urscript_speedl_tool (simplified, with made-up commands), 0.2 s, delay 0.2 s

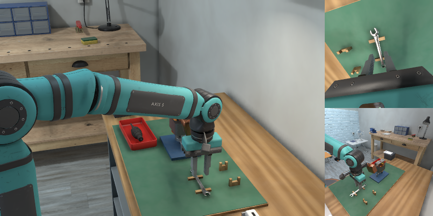R 113 666 949, 0 100 0, -97 0 -25, 28. Camera 728, 0 43 90, 100 1 0

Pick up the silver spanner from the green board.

speedl(in_tool([0.000, 0.000, 0.005, 0.00, 0.00, 0.00]), a=5)
rq_move(190)
